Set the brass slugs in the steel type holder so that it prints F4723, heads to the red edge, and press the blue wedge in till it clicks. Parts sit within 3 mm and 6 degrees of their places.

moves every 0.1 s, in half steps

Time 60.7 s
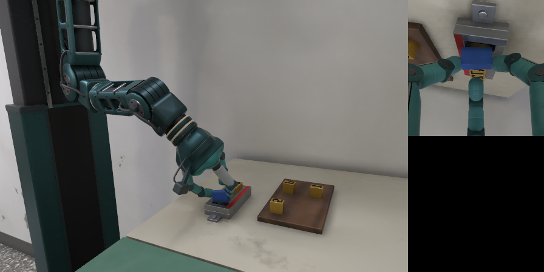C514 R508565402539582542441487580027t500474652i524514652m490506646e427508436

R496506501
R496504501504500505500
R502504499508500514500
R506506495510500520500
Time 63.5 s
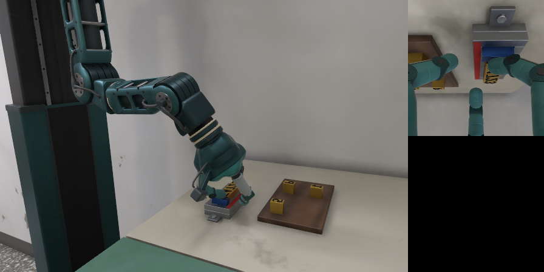C514 R514566398527583549444472578043t500467652i521512648m472516652e439509425

Ri510506505
Ri512507506
Ri514508507
Ri516509507
Ri518510507
Ri519511507
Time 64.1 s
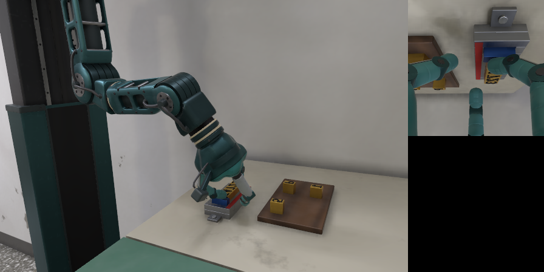C514 R514566398527583549444472578043t500467652i521512649m472516652e439509425

R500506503i520512507
R500492503i522513507
R497490502i522513506
R493494500
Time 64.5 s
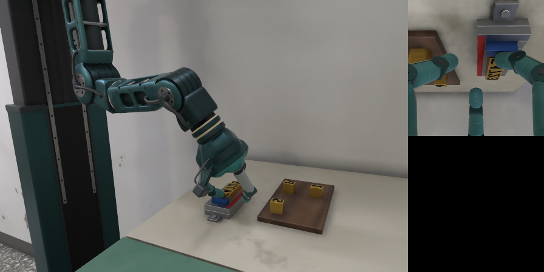C514 R515564397527583549444472578052t500467652i532519655m472516652e439509425

R493506500
R496516501i509505500
R496526501i506504500
R498532501i506503500
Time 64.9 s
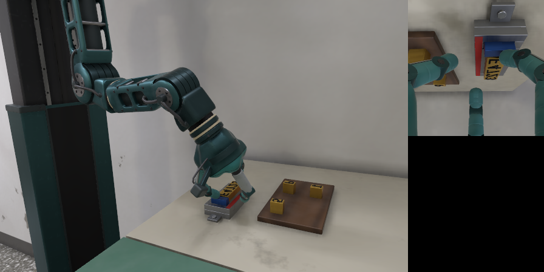C514 R514564397527583550444471578053t500467652i534519654m472516652e439509425

R500532500i506503501
R503534498i506504503
R505532496i507504504
hold
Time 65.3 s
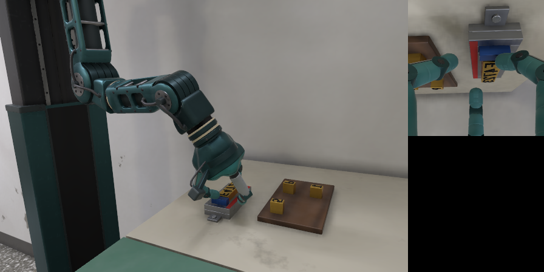C514 R513566398526583550445470578050t500467652i529517650m472516652e439509425

Ri508505506
hold
hold
R509512496
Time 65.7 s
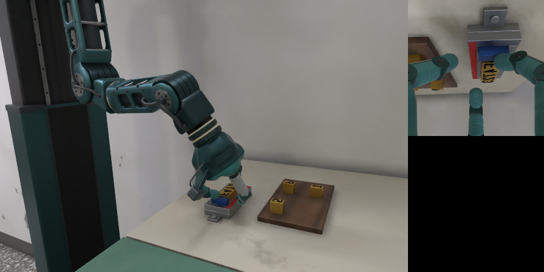C514 R513565398525583550445469578049t500467652i528516651m472516652e439509425

R510492497t500497500i512507506m498501500
R509484499t500491500i517510504m493504500
R498480501t500487500i521512500m488507500
R479462508t500484500i523513497m485508500
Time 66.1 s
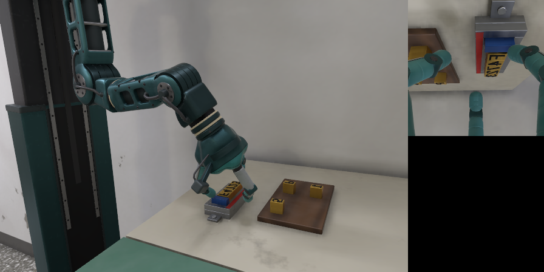C514 R514561397526583549444471578077t500456652i547527656m463521652e439509426

R462438515t500483500i514508496m484509500
R442424525t500483500m484509500
R425418532t500483500i505503499m484509500
R414420535t500484500i508505500m484509500
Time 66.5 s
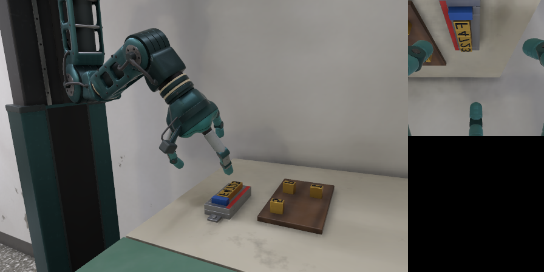C514 R499544403528583548444473579116t500434653i559534653m443533653e430509433

R413430536t500485500i512507500m484509500
R431448530t500488500
R455468520t500497500i496498500m503498500
R479486508i497499500m502499500
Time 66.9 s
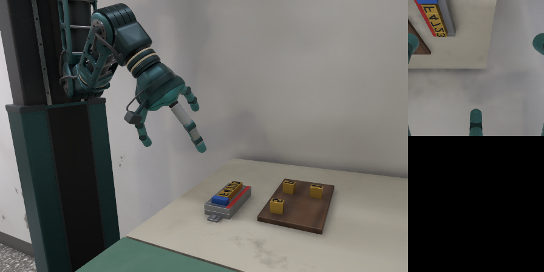C514 R486534408528583548444473578136t500422653i565538653m435538653e424507443

R496496501t500497500i503502500m497502500
Rt500493500i509505500m492505500
R500500500
Rm498501500
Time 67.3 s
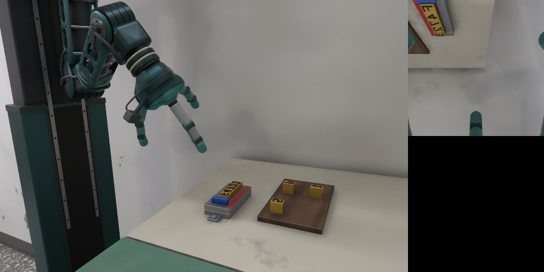C514 R486534408527583549444472578148t500416653i573542653m427542653e425507443

hold
hold
hold
hold
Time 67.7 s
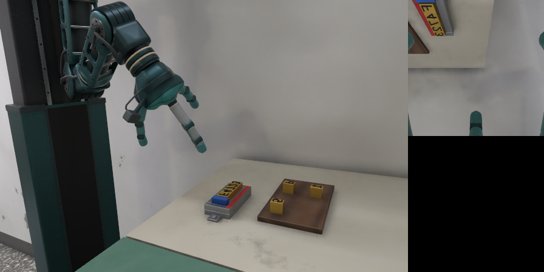C514 R486534409527583549444472578148t500416653i573542653m427542653e425507443

hold
hold
hold
hold
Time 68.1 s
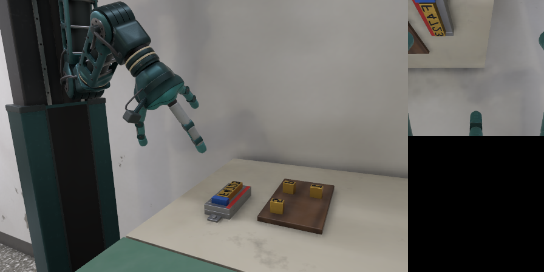C514 R486534409527583549444472578148t500416653i573542653m427542653e425507443

hold
hold
hold
hold
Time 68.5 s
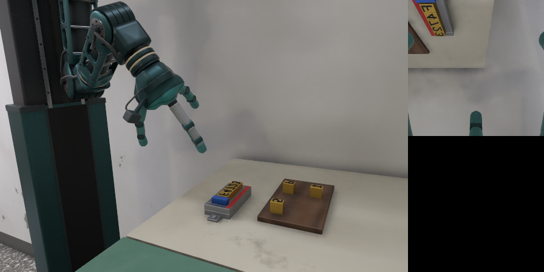C514 R486534409527583549444472578148t500416653i573542653m427542653e425507443

done
